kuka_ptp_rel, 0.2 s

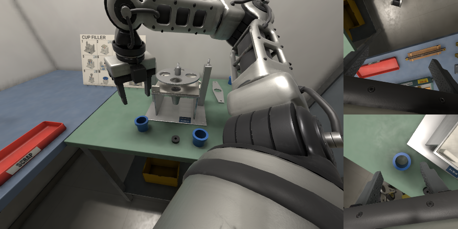R joints 136 59 -112 122 -74 91 72, 379 -244 152, 21 -5 -98, -23 -97 0, 68. L joints -14 143 63 94 -32 111 -127, 287 184 357, 0 0 -100, 0 100 0, 110. Torso joints 307. Base. Head -51 40. Camera 93 -66 340, 48 -60 -64, -78 -62 0

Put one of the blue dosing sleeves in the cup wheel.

R: PTP_REL {A1 -5.24, A2 0.92, A3 -2.58, A4 3.48, A5 -6.19, A6 -4.59, A7 3.27}
